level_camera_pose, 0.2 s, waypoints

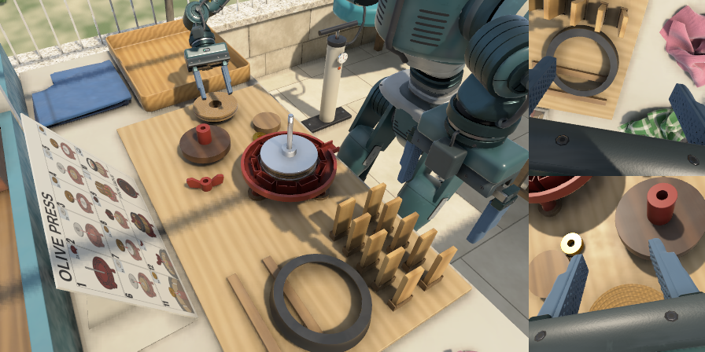R -133 561 861, 26 66 -70, -94 0 -35, 60. L 229 389 331, 0 100 0, 51 0 -86, 110. Base. Camera 694, -1 71 70, 100 1 0
R467640465526566430406500465060 L557597333500600500551500414110 B500500500

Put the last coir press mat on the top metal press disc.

R457642475526567430406500466060
